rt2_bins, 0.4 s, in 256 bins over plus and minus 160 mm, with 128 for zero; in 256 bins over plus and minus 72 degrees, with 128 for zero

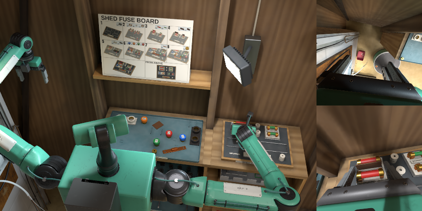R 585 -531 67, 82 -1 -57, -1 -100 0, 84. L 499 477 342, 0 0 -100, 0 -100 0, 110. Base. Camera -673 -312 1387, 71 12 -69, 15 -99 -2

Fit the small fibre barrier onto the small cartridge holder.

0 117 130 136 127 129 128 79 128 128 128 128 128 128 0 128 128 128
